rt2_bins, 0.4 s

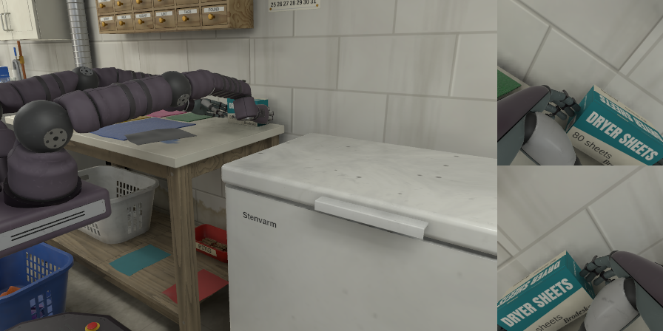R 952 -60 895, 44 83 -34, 88 -47 0, 114, tips 15 -24 137, 21 111 140, 4 109 141, -13 110 136, -28 111 118. L 950 72 895, 44 -83 -34, -88 -47 0, 114, tips 15 24 137, 21 -111 140, 4 -109 140, -13 -110 136, -28 -111 118. Camera -314 -1067 1181, 74 60 -30, 62 -78 -2

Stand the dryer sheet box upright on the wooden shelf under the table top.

0 105 125 128 128 128 138 0 128 128 128 128 128 128 128 128 128 128 128 128 128 128 128 94 127 128 128 128 129 0 128 128 128 128 129 128 128 128 128 128 128 128 128 128 128
